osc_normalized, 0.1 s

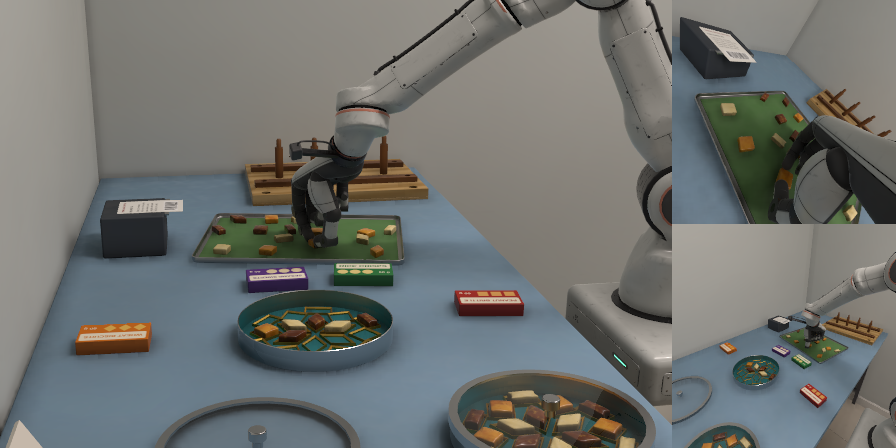R 584 -295 11, 0 1 -100, 32 -95 -1, 8, tips 24 43 155, 25 85 156, 9 61 102, -14 57 91, -30 56 82. Base. Camera 777 1225 526, -14 -94 -30, -99 15 0

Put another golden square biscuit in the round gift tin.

[0.000, 0.034, 0.077, -0.009, -0.003, -0.021, 1.00, 0.000, 0.000, 0.000, 0.000, 0.000, 0.000, 0.000, 0.001, -0.013, 0.000, 0.000, -0.010, 0.001, 0.003, -0.010, 0.000, 0.000, 0.000]
